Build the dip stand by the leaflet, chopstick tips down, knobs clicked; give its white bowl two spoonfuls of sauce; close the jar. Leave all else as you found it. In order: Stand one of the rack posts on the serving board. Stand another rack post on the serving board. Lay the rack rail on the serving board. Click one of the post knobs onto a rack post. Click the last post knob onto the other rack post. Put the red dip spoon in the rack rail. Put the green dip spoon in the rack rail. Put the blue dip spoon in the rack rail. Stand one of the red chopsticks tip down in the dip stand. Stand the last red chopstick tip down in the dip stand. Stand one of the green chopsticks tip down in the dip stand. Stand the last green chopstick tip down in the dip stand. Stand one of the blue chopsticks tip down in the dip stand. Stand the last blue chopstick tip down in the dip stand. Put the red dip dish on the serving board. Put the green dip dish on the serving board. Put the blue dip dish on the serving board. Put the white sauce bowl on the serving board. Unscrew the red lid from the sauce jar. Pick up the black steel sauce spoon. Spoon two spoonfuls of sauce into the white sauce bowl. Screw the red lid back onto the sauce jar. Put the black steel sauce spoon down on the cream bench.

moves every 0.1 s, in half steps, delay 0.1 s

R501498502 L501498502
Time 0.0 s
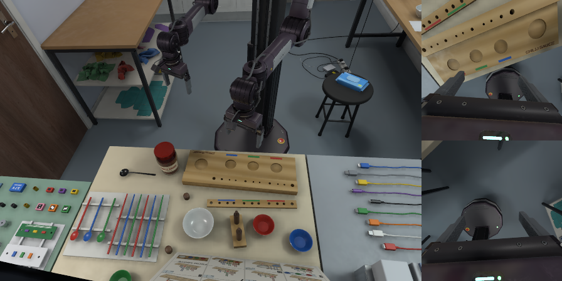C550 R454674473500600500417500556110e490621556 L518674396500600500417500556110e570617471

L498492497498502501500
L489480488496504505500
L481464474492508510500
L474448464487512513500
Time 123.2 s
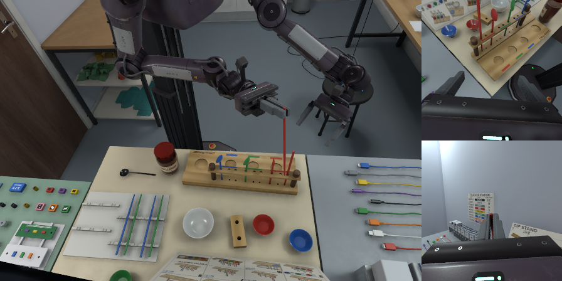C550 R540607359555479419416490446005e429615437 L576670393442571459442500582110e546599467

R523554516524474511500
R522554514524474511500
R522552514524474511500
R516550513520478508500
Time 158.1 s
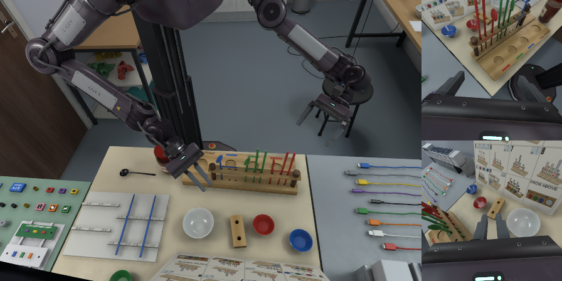C550 R486668344557561446421523443016e387587410 L576670393442571459442500582110e546599467

R439522462529518514500
R439522462529518514500
R440520463528518517500
R440520463528518517500e506492455
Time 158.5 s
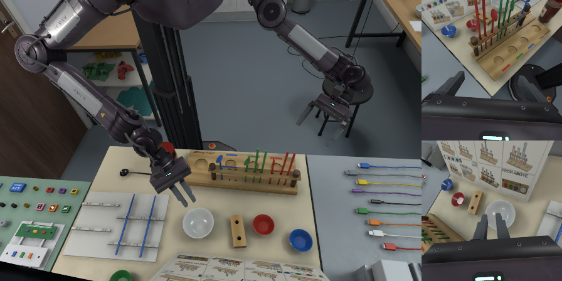C550 R473673335542578454412524460016e385582404 L575670393442571459442500582110e546599467

R440520463529518514500e511494452
R440520463529518514500
R440518463529516514500
R439518466527516516500
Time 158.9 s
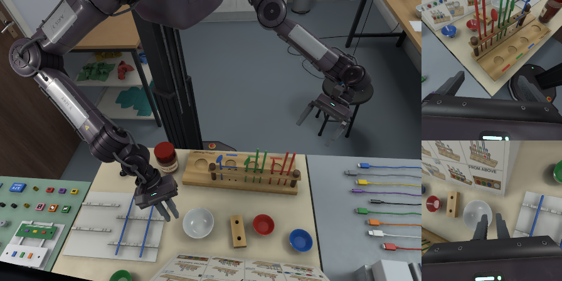C550 R459678327527591468405520477016e387581395 L576670393442571459442500582110e546598467

R439518466528518517500
R441518465530518516500
R441516465529518514500
R440516468529518514500
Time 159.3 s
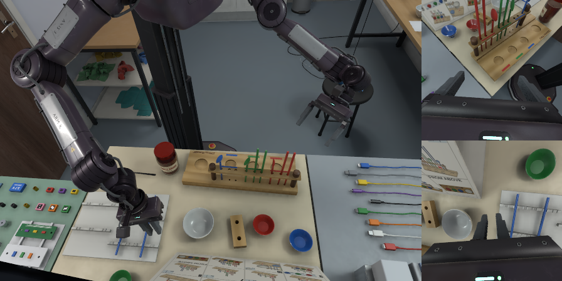C550 R446682318513598486401512494016e393582383 L576670393442571459442500582110e546598467

R441516469527518516500
R449522474523514513500
R461528480518510509500
R477530491510506508500
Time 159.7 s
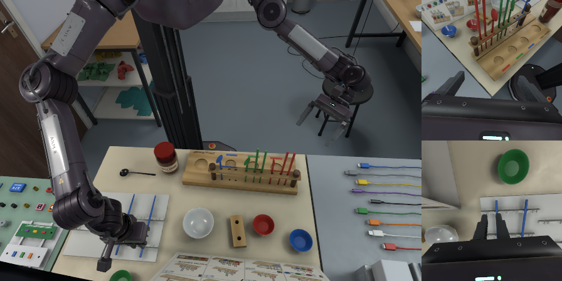C550 R434688311503600504400502507016e404583370 L576670393442571459442500582110e546598467

R491526501
R497516507
R497504507500500500500
hold
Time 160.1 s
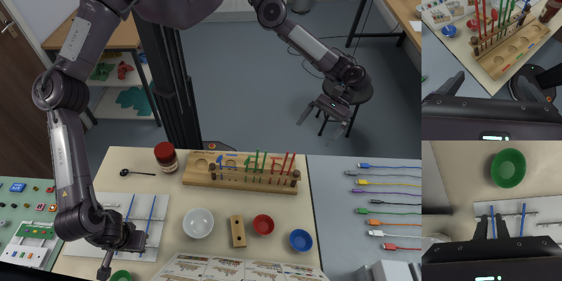C550 R433693310500600507400500509016e411586367 L576670393442571459442500582110e546598467

hold
R499512503
R499528506
R500538507
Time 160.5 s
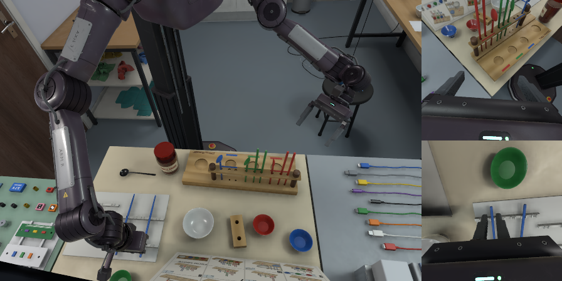C550 R432695310500600507400500509016e412587367 L576670393442571459442500582110e546598467

R500540507497502499500
R499530506
R499520506500500500500
hold
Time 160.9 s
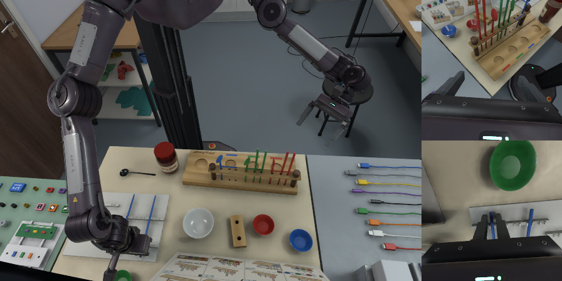C550 R432703311501600507400500510016e417591367 L576670393442571459442500582110e546598467

R501500504
hold
R499498506500500500484
hold
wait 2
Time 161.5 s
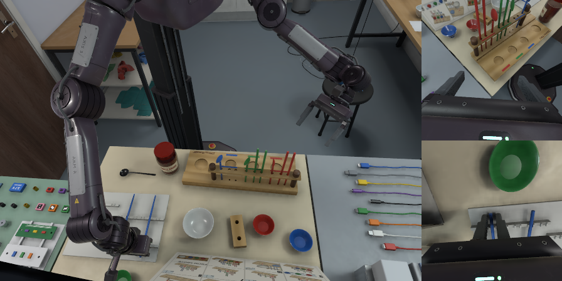C550 R432704311501600507400500510016e418592366 L576670393442571459442500582110e546598467

R499496503
hold
hold
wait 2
R501476504
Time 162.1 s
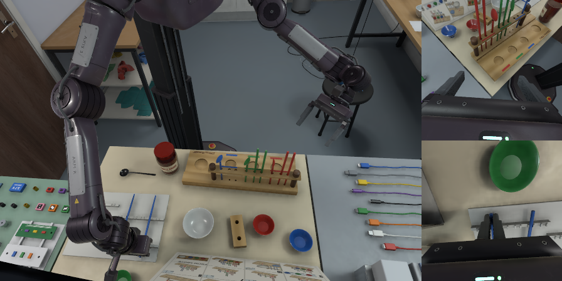C550 R432704311501600507400500510005e418592366 L576670393442571459442500582110e546598467

R502456503497500499500
R514444500488496496500
R530438502480490492500
R542434501475486488500
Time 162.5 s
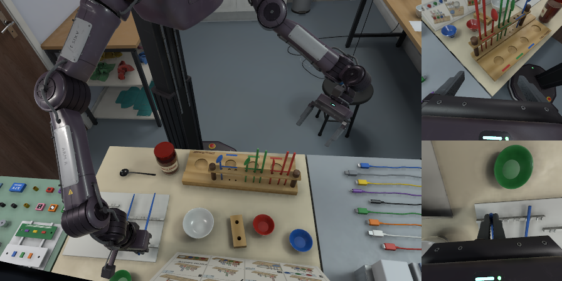C550 R435695311502600501400502507005e410588369 L576670393442571459442500582110e546598467

R549432501472484487500
R553434501470484487500
R554436502470484487500e456474534
R553436508468484485500e461480538
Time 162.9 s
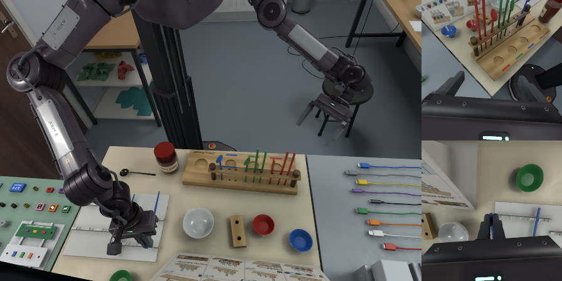C550 R445681310513597481401512494005e396580376 L576670393442571459442500582110e546598467

R552438513470484487500
R554440520470484487500
R554444524470484487500e480522571
R555446528467484486500e489542589 Le502496499
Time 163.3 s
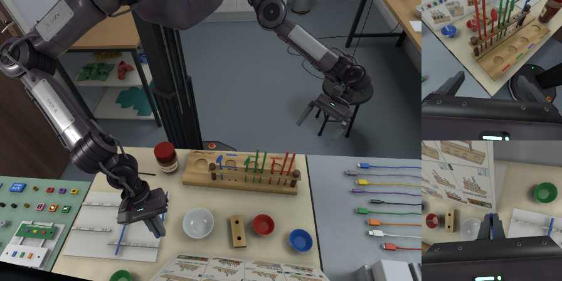C550 R457667313525589462404518478005e388577386 L575670393442571459442500582110e546599467

R557446535467484486500e497546593
R555446540470484487500e501538585
R556448542470484487500e506532582
R558450543470484487500e511528579
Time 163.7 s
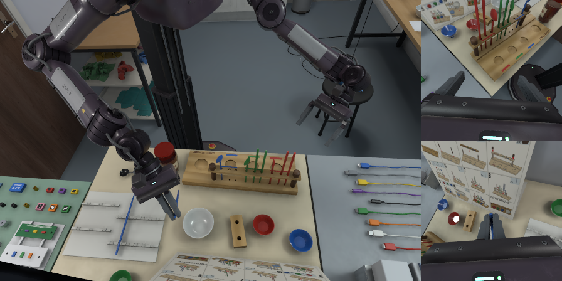C550 R470656320539574446410520462005e386585406 L576670393442571459442500582110e545599466

R557448546470484487500
R556450552470484487500
R556452556468486488500
R558454562467486486500
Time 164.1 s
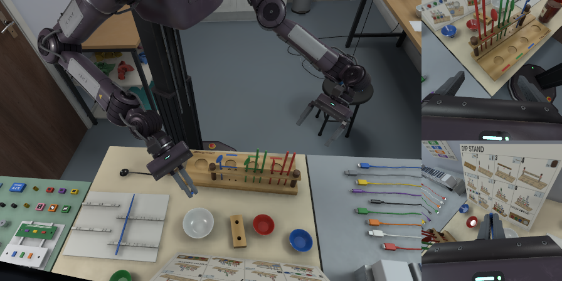C550 R482645331553556436417518447005e388588422 L576670393442571459442500582110e545599466

R560456568468484485500
R560458576470482487500
R560460580470484487500
R559462586470484487500
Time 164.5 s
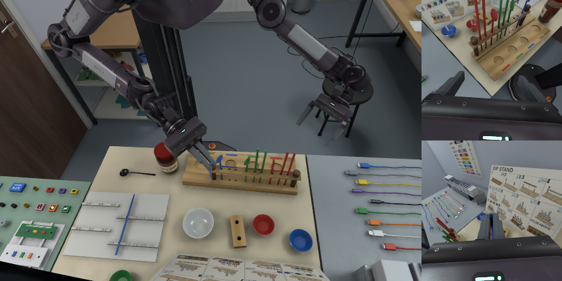C550 R496636346565535433426512434005e390589433 L576670393442571459442500582110e545599466

R559464586468484488500e505502511
R557466587470484487500e504506499
R552472578473486489500
R533496550483490492500
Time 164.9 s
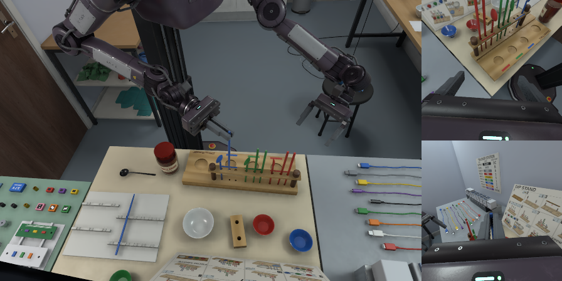C550 R508628364575513435434503425005e392589437 L576670393442571459442500582110e545598466

R514520524
R503524508497498499500
R499518503
R498510501
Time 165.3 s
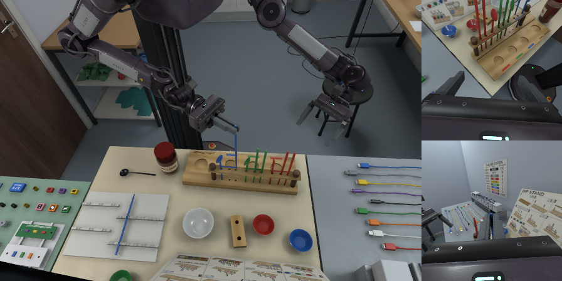C550 R512631368577507437437500422005e394592438 L576670393442571459442500582110e545599466

hold
hold
hold
R502500503501500502500
R504502502502500503500
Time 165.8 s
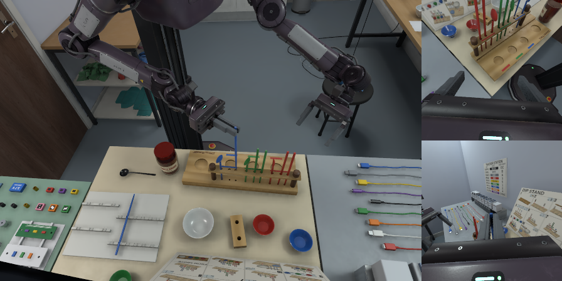C550 R512632368577507437437500422005e394592438 L576670393442571459442500582110e545599466

R502508503
R499514503
R499520503
R499524503
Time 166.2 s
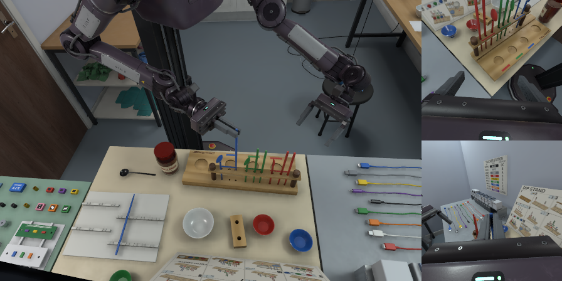C550 R512635368577509437437499422005e395593438 L576670393442571459442500582110e545599466

R498534504
R498542501
R498544501
R498538501
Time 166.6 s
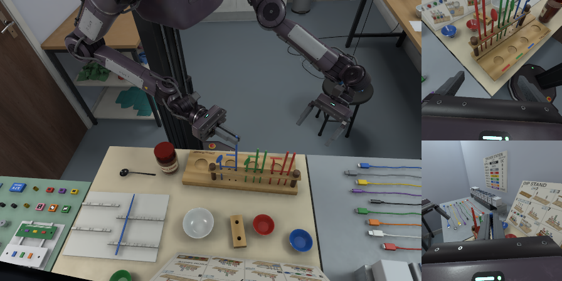C550 R512643368577509437437499422005e398596438 L576670393442571459442500582110e545599466

R498530504
R498522504
hold
hold
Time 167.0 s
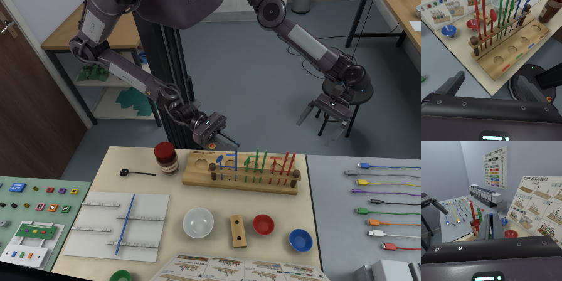C550 R512649369577509437437499422005e400598437 L576670393442571459442500582110e545599466

hold
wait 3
R498500501
hold
hold
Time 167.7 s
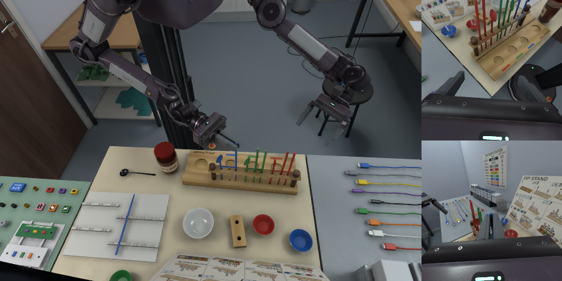C550 R512649368577509437437499422005e400598437 L576670393442571459442500582110e545599466

hold
R499500503
R497502502
R497508502
R499512503
R499514503
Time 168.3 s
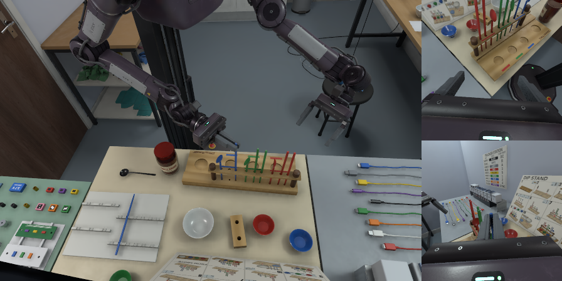C550 R512650368577509437437499422005e400599437 L576670393442571459442500582110e545599466

R499514503
R498514501
R498510501
R499506503
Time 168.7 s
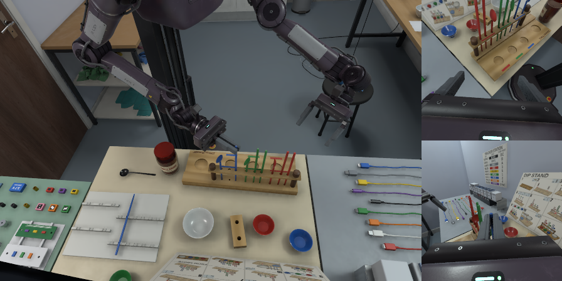C550 R512654368577509437437499422005e402600437 L576670393442571459442500582110e545599466

hold
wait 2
R498498501500500500510
R498498501500500500508
hold
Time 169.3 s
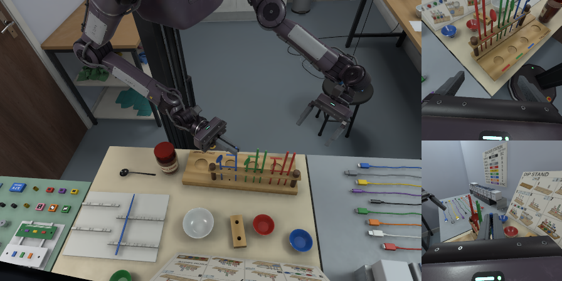C550 R512655368577509437437500422005e402600437 L576670393442571459442500582110e545599466

hold
hold
hold
hold
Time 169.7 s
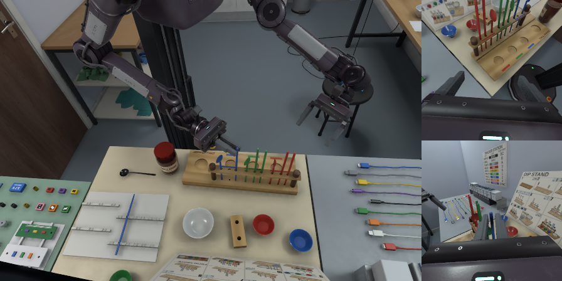C550 R512655368577509437437500422013e402600437 L576670393442571459442500582110e545599466

hold
R484498515
R468496524499500503500
R455490515498506508500
R450486500500512514503
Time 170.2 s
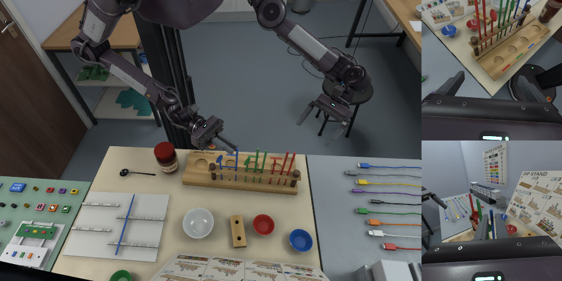C550 R509655371577510437437499423013e400598438 L576670393442571459442500582110e545599466

R447484482500518522500
R447482468499520527500
R448482462498522530500
R447482463501522531500
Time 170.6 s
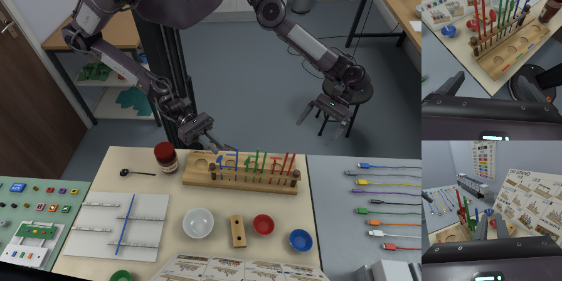C550 R497651367567521428429488430016e395591443 L575670393442571459442500582110e545599466

R444484463503522529500
R444484463502524528500
R441488462503524527500
R440492460508524526500
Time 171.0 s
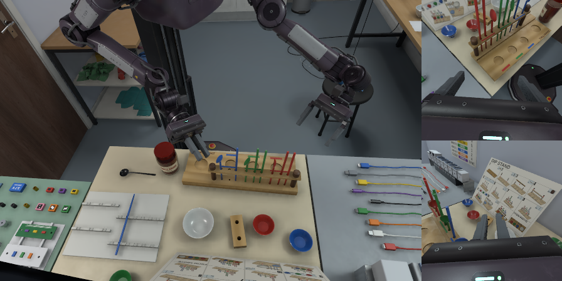C550 R485648358547535419423472443016e395587448 L576670393442571459442500582110e545599466

R440496460511526524500
R439498462512528521500
R439504462515528519500
R438508464517528515500
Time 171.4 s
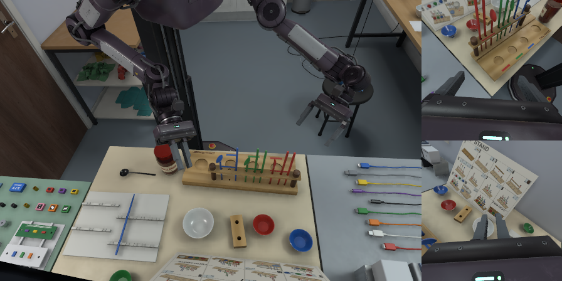C550 R472647349523548415419461456016e398589451 L576670393442571459442500582110e545599466

R439512466519530514500
R439514466520530513500
R442516467521530510500
R442518467522528507500e533546466
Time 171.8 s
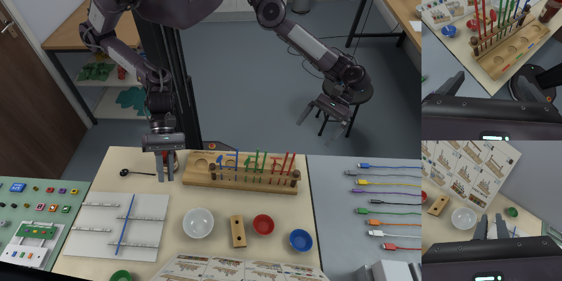C550 R459650341500561421415458468016e405596450 L576670393442571459442500582110e545599466

R443520468523528506500e529544457
R440522468525528505500
R440526468526528502500
R443530468526526500500
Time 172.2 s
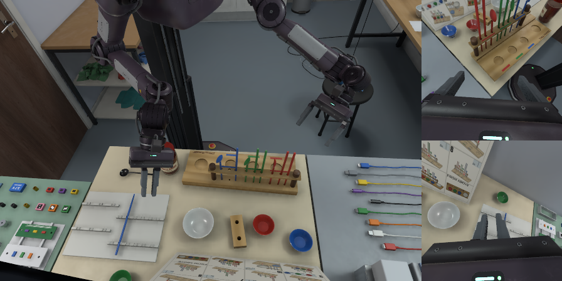C550 R446655333481574435412458479016e412606442 L576670393442571459442500582110e545599466

R444532470527524497500
R447534470527522494500
R448538472527522490500
R451540473526520485500
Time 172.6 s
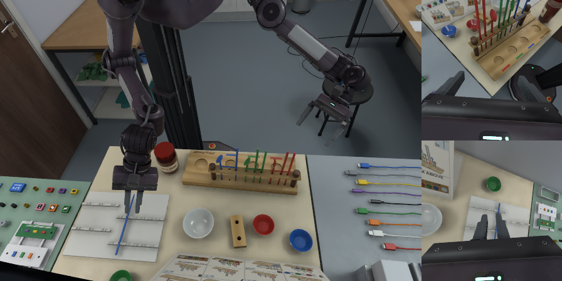C550 R434662326472585456408464487016e421613433 L576670393442571459442500582110e545599466

R455542475525518483500
R458544477527518482500
R458544477526516481500
R460544476524516479500
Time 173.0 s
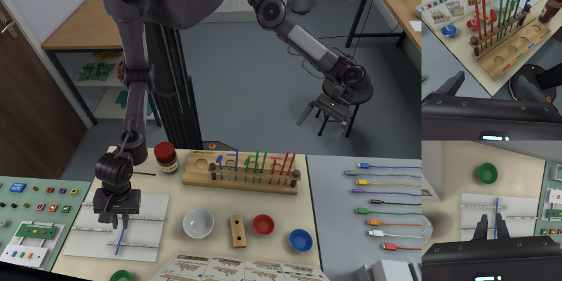C550 R425671320478594476403476494016e438620421 L576670393442571459442500582110e545599466

R461544478524516479500
R462542479523514480500
R469544482519512482500
R478546488516510487500
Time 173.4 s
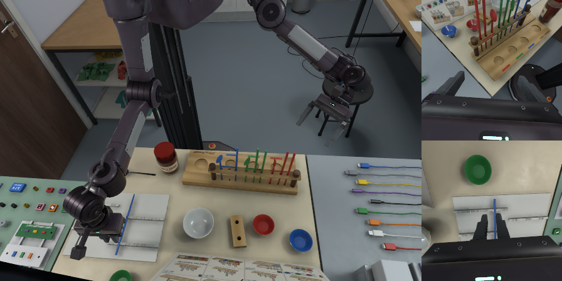C550 R416683314494600499400494504016e444619401 L576670393442571459442500582110e545599466

R488538496507506493500
R495528503
R499514506
hold
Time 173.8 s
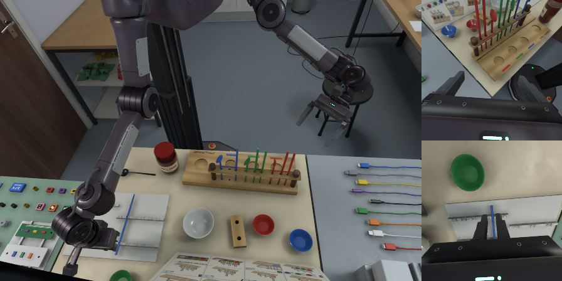C550 R413692312501600507400500509016e443616391 L575670393442571459442500582110e545599466

R499498503500500500500
hold
hold
R499514503
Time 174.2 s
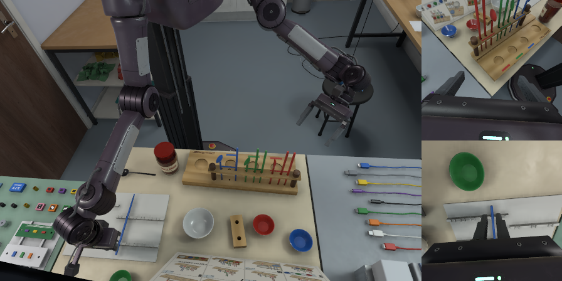C550 R413692312501600507400500509016e443616391 L576670393442571459442500582110e545599466

R499530506
R500540507
R500540507
R499530506
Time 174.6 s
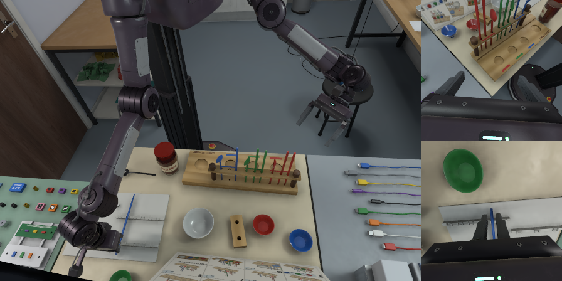C550 R413699313501600507400500509016e443615389 L576670393442571459442500582110e545599466

R498520504
R499510503
hold
hold
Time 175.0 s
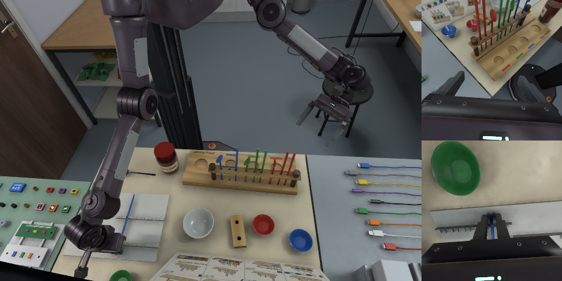C550 R413704313501600507400500509016e443614387 L576670393442571459442500582110e545599466

R499496503500502500484
hold
R499498503
hold
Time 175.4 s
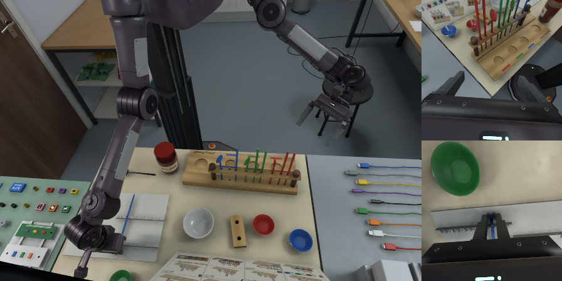C550 R413704313501600507400500510016e443614387 L576670393442571459442500582110e545599466

hold
hold
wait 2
R499478503
R499456503498498501500
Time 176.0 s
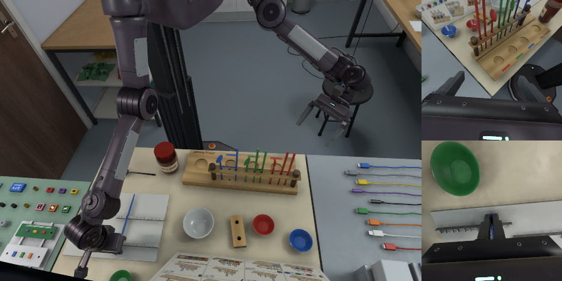C550 R413704313501600507400500510005e443614387 L576670393442571459442500582110e545599466

R499440498492498510500
R498430494485496517500
R502424492479494523500
R501422490476494525500
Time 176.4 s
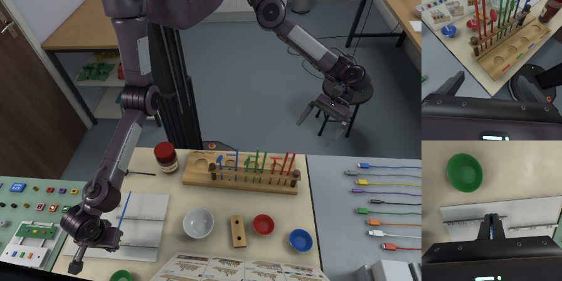C550 R412692312494600501401494508005e444617395 L576670393442571459442500582110e545599466

R501422487474494527500
R500422486474494527500
R501422487474494527500
R505422489474492527500
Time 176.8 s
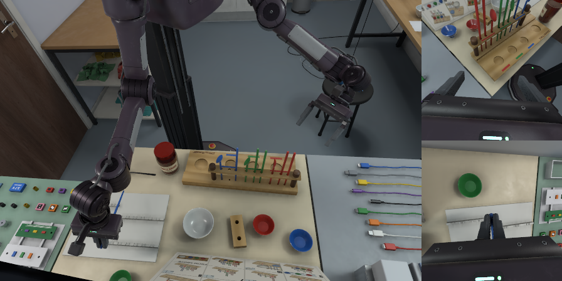C550 R413675309474595482403475506005e437619408 L576670393442571459442500582110e545599466

R511422491473490525500
R516424492474490522500e430478510
R521426491473488520500
R526430492473486520500
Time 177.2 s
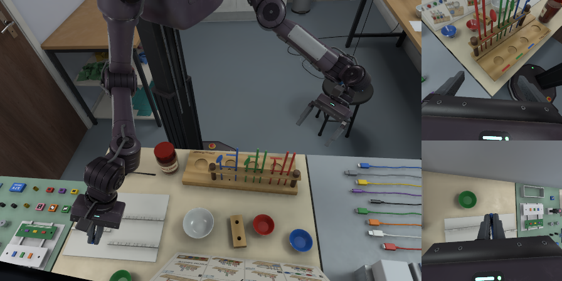C550 R415658306460583461409459507005e422616414 L575670393442571459442500582110e545599466

R532434493472484519500
R536436496472482516500
R540438500473480513500
R544440502473480513500
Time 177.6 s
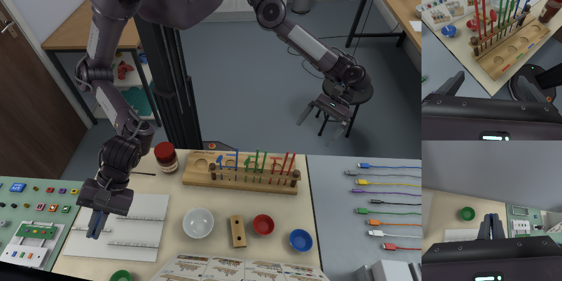C550 R422643304455566440415448506005e406607411 L575670393442571459442500582110e545599466

R549444506472478512500
R553446508473476510500
R558450512474476508500e500500507
R562452517474474505500e504506524
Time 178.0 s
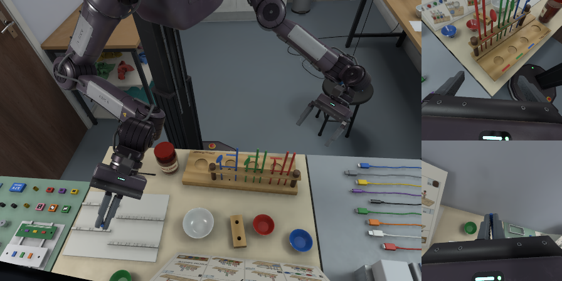C550 R433631305462548421419441503005e398599406 L576670393442571459442500582110e545599466

R566456523477470501500e492494520
R570462526478468500500e479484509
R570468530479468497500e479478502
R571470535482468495500e478476500
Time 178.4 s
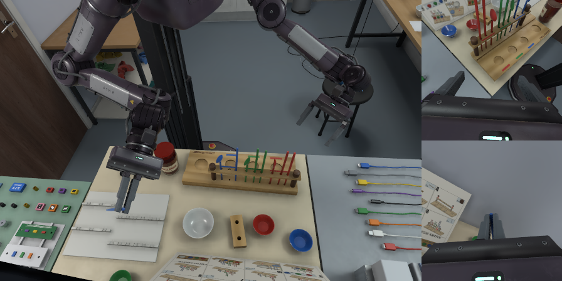C550 R448622309480532408420440496005e396598410 L576670393442571459442500582110e545599466

R574474540484466494500e477474498
R573478545486466490500e478474496
R572482551489466488500e479472494
R570486555491466487500e481470489
